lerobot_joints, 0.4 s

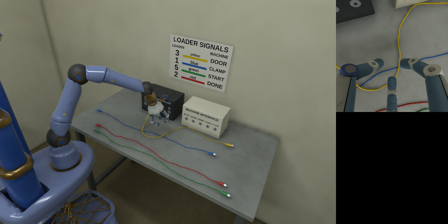R joints 21 21 -21 96 17 45 86, 506 -312 98, 32 -15 -93, -68 -72 -12, 35, tips 0 -26 147, 22 13 146, -22 13 146. Torso joints 394. Base. Camera -392 -900 874, 71 43 -55, 53 -84 3
{"j1.pos": 20.7, "j2.pos": 20.9, "j3.pos": -20.8, "j4.pos": 95.7, "j5.pos": 17.2, "j6.pos": 45.2, "j7.pos": 85.6, "grip.pos": 24, "thumb_x.pos": 0.0, "thumb_y.pos": -25.5, "thumb_z.pos": 146.8, "index_x.pos": 21.8, "index_y.pos": 12.6, "index_z.pos": 146.4, "middle_x.pos": -22.0, "middle_y.pos": 12.8, "middle_z.pos": 146.3, "t1.pos": 394.3, "forward.pos": 0.0, "left.pos": 0.0, "turn_left.pos": 0.0}

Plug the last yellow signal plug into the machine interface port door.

{"j1.pos": 20.7, "j2.pos": 20.9, "j3.pos": -20.8, "j4.pos": 95.7, "j5.pos": 17.2, "j6.pos": 45.2, "j7.pos": 85.4, "grip.pos": 24, "thumb_x.pos": 0.0, "thumb_y.pos": -25.3, "thumb_z.pos": 146.3, "index_x.pos": 21.2, "index_y.pos": 12.6, "index_z.pos": 146.5, "middle_x.pos": -21.7, "middle_y.pos": 13.2, "middle_z.pos": 146.6, "t1.pos": 394.3, "forward.pos": 1.1, "left.pos": -48.3, "turn_left.pos": 0.1}
